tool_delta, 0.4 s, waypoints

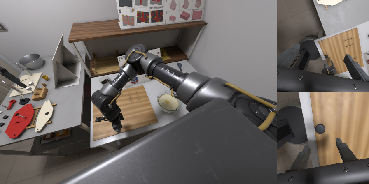R -133 630 192, -1 100 1, -41 -1 91, 63. L -448 266 166, 0 100 0, 31 0 95, 110. Base. Head -26 54. Camera 1508, 0 81 58, 100 0 0

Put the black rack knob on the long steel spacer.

R519496564501499497500 L499501500 B500500500
